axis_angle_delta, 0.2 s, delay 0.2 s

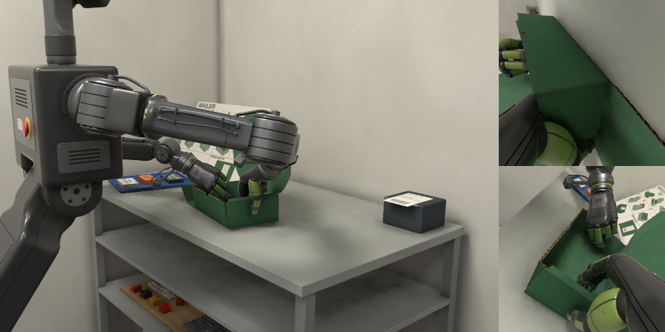R 459 -90 48, 2 12 -99, 9 99 12, 24, tips 15 29 125, 24 67 125, 6 67 125, -10 43 56, -22 42 51. L 510 124 25, 79 -1 -61, 8 99 9, 0, tips 17 -35 123, 23 -48 124, 7 -48 123, -10 -43 56, -22 -42 51. Base. Camera -295 -1203 442, 55 81 -20, 83 -56 0

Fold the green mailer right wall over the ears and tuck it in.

right position: 0.0 -0.2 -0.3; rotation: 0.44 0.69 -0.58 0.4; gripper: 0.9; thumb: 0.4 3.4 -1.5; index: -0.2 -1.5 -0.4; middle: -0.1 -1.4 -0.6; ring: 0.0 -0.1 0.0; little: 0.0 0.0 0.0
left position: 0.1 0.3 -0.6; rotation: 0.07 0.99 0.11 5.2; thumb: 0.9 -2.8 -1.3; index: -0.5 1.5 -0.8; middle: -0.3 1.1 -0.7; ring: 0.0 0.1 0.0; little: 0.1 0.1 0.1
base: 0.0 0.0 0.0
